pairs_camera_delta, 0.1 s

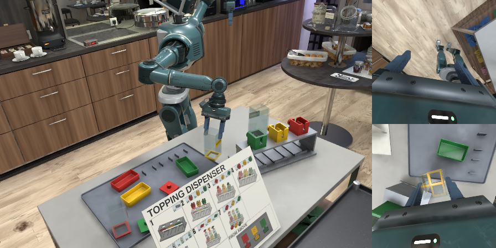R 114 43 1249, -10 96 27, -84 -23 49, 56. L 282 -647 1876, 6 86 50, -17 50 -85, 110. Base. Camera 831, -6 -86 -50

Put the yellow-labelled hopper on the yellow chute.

R: position x=+14 y=-22 z=+9 rotation rx=-0.7 ry=-11.1 rz=-6.2 grip=-4 | L: position x=+0 y=+0 z=+0 | base forward=+0 left=+0 turn_left=+0.0
